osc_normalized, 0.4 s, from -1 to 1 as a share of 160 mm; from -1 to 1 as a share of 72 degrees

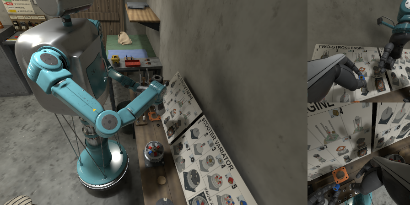R 447 -41 186, -35 65 -67, 52 -46 -72, 8, tips 16 30 124, 15 64 125, 6 43 74. L 426 38 161, 46 -67 -58, -88 -28 -38, 5, tips 15 -33 125, 15 -61 126, 7 -45 63. Base. Camera 445 -732 836, -1 75 -66, 100 6 6

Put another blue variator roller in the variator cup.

[-0.015, 0.209, -0.044, 0.120, 0.045, -0.016, 0.82, 0.000, 0.000, 0.000, 0.000, 0.000, 0.000, 0.000, 0.000, 0.000, 0.000, 0.000, 0.000, 0.000, 0.000, 0.000, 1.00, 0.000, 0.000, 0.000, 0.000, 0.000, 0.000, 0.000, 0.006, 0.013, 0.000, 0.000, 0.000]
